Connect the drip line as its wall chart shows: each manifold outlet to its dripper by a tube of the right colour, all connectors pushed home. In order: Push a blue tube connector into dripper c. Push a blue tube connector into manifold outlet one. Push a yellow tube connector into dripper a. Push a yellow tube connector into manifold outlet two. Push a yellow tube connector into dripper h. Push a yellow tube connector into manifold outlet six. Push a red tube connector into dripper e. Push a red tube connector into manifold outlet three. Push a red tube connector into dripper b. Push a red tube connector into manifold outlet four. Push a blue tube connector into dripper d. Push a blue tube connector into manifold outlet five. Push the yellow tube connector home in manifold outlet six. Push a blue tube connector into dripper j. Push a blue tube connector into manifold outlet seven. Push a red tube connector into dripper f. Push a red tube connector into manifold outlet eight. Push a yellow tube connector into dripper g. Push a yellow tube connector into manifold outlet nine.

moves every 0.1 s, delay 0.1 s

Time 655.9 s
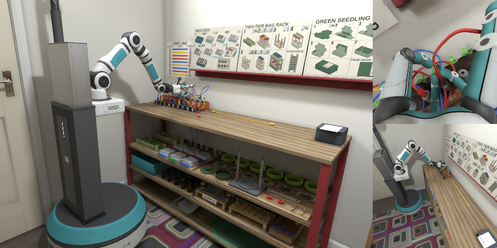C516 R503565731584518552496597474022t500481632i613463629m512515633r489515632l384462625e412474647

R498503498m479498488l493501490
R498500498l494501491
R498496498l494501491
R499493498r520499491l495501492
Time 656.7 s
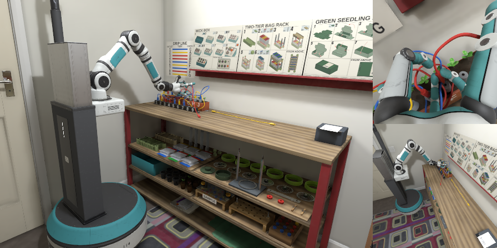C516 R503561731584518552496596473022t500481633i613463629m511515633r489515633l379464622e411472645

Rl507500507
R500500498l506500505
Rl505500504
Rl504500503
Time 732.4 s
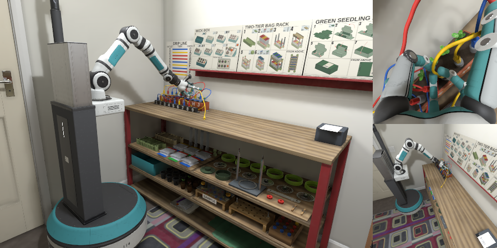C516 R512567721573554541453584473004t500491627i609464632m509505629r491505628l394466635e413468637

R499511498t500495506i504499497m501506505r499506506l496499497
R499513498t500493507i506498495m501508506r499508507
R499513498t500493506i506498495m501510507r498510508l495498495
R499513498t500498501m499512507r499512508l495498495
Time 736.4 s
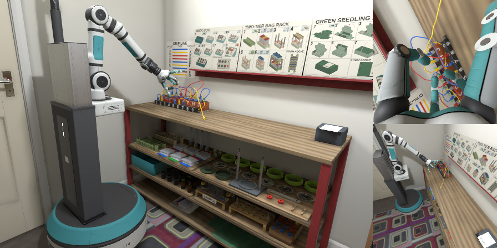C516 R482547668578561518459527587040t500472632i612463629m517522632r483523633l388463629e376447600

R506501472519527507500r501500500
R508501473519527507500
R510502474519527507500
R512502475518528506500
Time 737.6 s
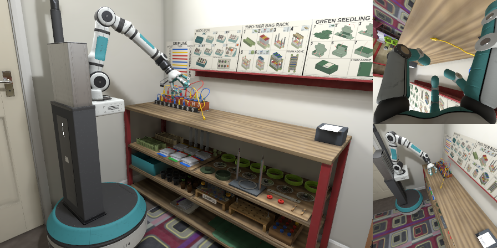C516 R499552638559578481574457552040t500472633i612463629m517522632r484523633l388463629e389449606

R523508485514530503500
R524509486514530503500
R524509488515530503500
R524509488515530503500
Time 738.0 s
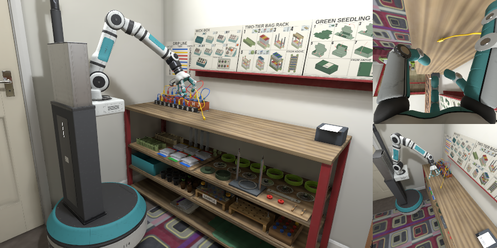C516 R509555632545586475589454503040t500472633i612463629m517522632r484523633l388463629e402453609

R524509488514530503500
R524510489514531503500
R523511490514531504500
R523512491514530504500
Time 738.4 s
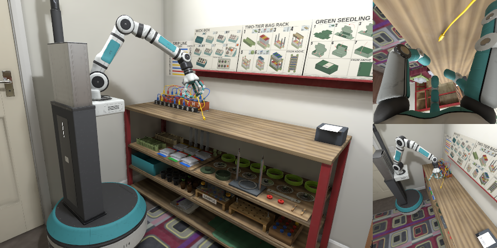C516 R519560628528593477580464452040t500472633i612463629m517522632r484523633l388463629e415459610

R523512491514530505500
R521513491514530506500
R519514492514529506500
R517514493514528507500
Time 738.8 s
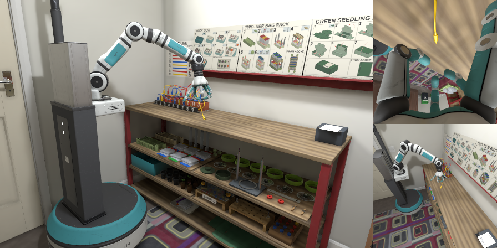C516 R526565625514598486556480419040t500472633i612463629m517522632r484523633l388463629e425466610

R514514494514527507500
R509512496511521506500
R505508497507514505500
R502504498504508503500
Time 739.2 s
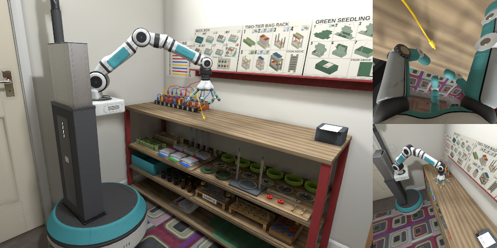C516 R531570624501600502522502402040t500472633i612463629m517522632r484523633l388463629e437475606

R501503498
hold
hold
R500505501500497500500
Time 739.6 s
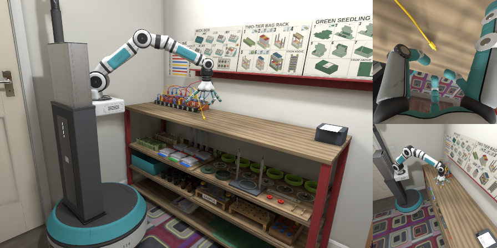C516 R531570624500600503519503402040t500472633i612463629m517522632r484523633l388463629e437476605

R499512504500495500500
R497521508499492500500
R496527511499489500500
R496530513499487500500
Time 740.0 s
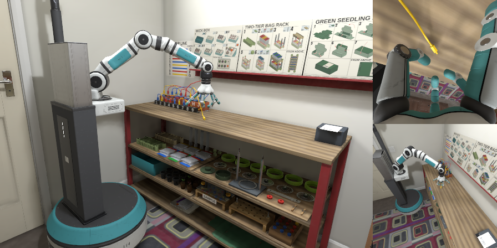C516 R530578627500600502531502405040t500472633i612463629m517522632r484523633l388463629e439478608

R496529512499488500500
R497522509499491500500
R499514506499494499500
R499508502500497499500
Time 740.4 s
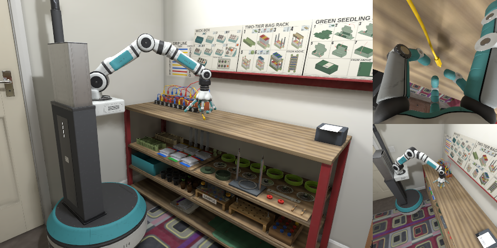C516 R529588632500600500544500410040t500472633i612463629m517522632r484523633l388463629e441481611

R500504499500499500500
hold
hold
R500500499
hold
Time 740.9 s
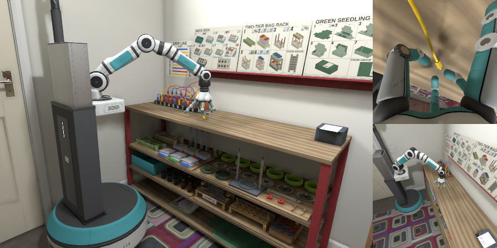C516 R529588632500600500545500411040t500472633i612463629m517522632r484523633l388463629e441481611

hold
R500500500
hold
hold
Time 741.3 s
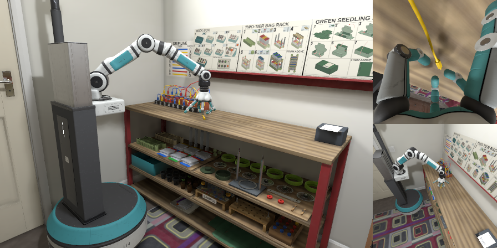C516 R529588632500600500545500411040t500472633i612463629m517522632r484523633l388463629e441481611

hold
R500505501501501500500
R500509504502503501500
R499514506503504501500
R500517506503504500500
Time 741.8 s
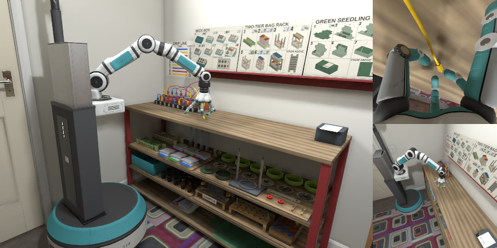C516 R529591634499600502541502409040t500472633i612463629m517522632r484523633l388463629e442483611

R500516504502503500500
R500513501
R500507499
R500504499
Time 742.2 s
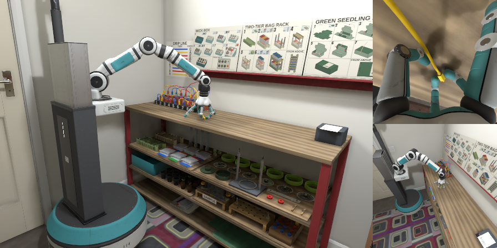C516 R528596636499600504539504408040t500472633i612463629m517522632r484523633l388463629e444485612

hold
hold
Rt500502500m499499500r501498500
Rt500505500m497496500r503496500
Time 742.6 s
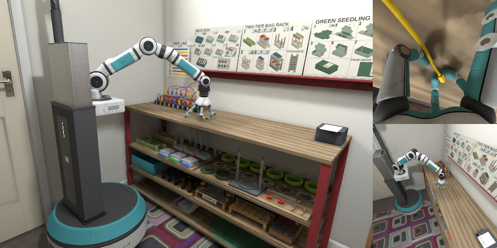C516 R528597636499600504539504408039t500473632i612463629m517522632r484522633l388463629e444485612

Rt500505500r503496500
Rt500504500m497496500r503496500
Rt500504500m499500500r503496500
Rt500504500m500501500r503496500
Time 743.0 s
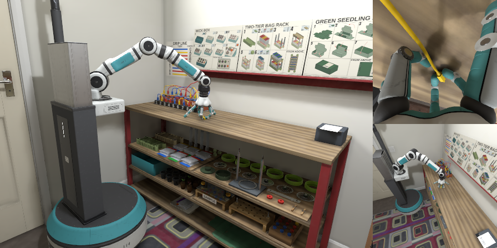C516 R528597636499600504539504408029t500478633i612463629m514518633r487518633l388463629e444485612

Rt500503498i499500501m497497498r503497497l501501501
Rt500505495i494502505m494493495r505494494l505502504
Rt500507494m492491494r506493493l506502505
Rt500506496i494502505r506494495l506502505
